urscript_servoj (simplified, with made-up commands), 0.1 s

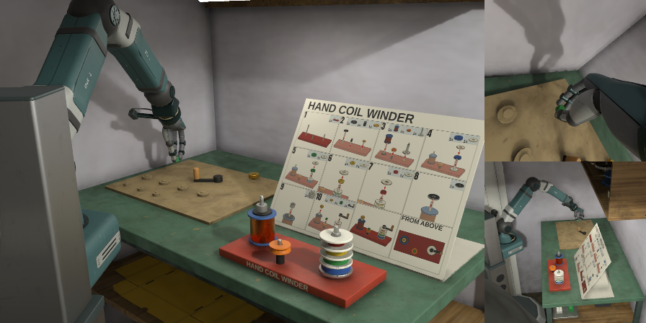R joints 7 39 92 13 0, 706 -65 64, 0 0 -100, 99 -12 0, 7, tips 15 35 124, 25 57 125, 6 58 125. Torso joints 608. Base. Camera -767 -462 495, 95 13 -29, 13 -99 -4
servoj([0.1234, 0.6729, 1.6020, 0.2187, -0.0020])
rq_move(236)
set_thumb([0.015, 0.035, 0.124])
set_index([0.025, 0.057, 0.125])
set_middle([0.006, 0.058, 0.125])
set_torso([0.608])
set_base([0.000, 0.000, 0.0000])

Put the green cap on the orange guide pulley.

servoj([0.1559, 0.5537, 1.6927, 0.2523, 0.0010])
rq_move(255)
set_thumb([0.017, 0.051, 0.118])
set_index([0.022, 0.049, 0.122])
set_middle([0.006, 0.050, 0.121])
